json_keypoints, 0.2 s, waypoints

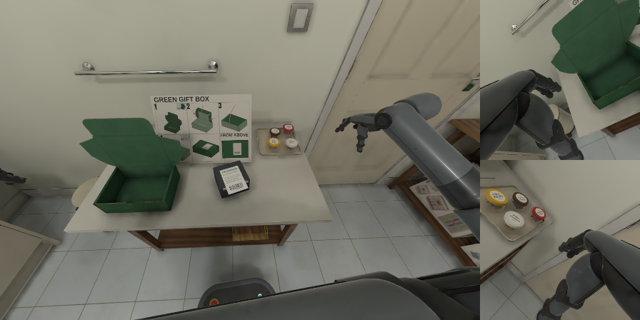R 549 -506 168, 5 -10 -99, 100 9 4, 96, tips 17 -13 122, 29 106 123, 6 107 125, -13 40 67. L 360 489 267, 0 0 -100, -100 0 0, 96, tips 17 13 122, 29 -106 123, 6 -107 125, -13 -40 67. Base. Head -8 48. Camera 129 -11 579, 66 -9 -74, -14 -99 0
{"right": {"points": [543.5, -494.6, 287.1, 491.2, -511.1, 165.6, 606.7, -501.1, 170.0], "thumb": [16.9, -12.9, 121.9], "index": [29.1, 106.1, 123.4], "middle": [5.6, 107.1, 124.6], "ring": [-13.1, 39.9, 67.1]}, "left": {"points": [359.9, 489.0, 387.5, 301.9, 489.0, 267.5, 417.9, 489.0, 267.4], "thumb": [16.8, 13.0, 121.8], "index": [29.1, -106.0, 123.5], "middle": [5.6, -106.9, 124.6], "ring": [-13.1, -40.1, 66.9]}, "base": [0.0, 0.0, 0.000], "head": [-0.140, 0.836]}

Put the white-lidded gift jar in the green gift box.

{"right": {"points": [542.5, -494.8, 287.4, 490.5, -511.4, 165.8, 605.9, -501.4, 170.3], "thumb": [16.8, -12.7, 121.9], "index": [29.1, 105.9, 123.5], "middle": [5.6, 107.0, 124.6], "ring": [-13.0, 39.9, 67.0]}, "left": {"points": [360.0, 488.2, 387.5, 302.0, 488.2, 267.5, 418.0, 488.2, 267.5], "thumb": [16.9, 12.6, 122.0], "ring": [-13.0, -40.1, 66.8]}, "base": [30.6, 2.7, 0.182]}
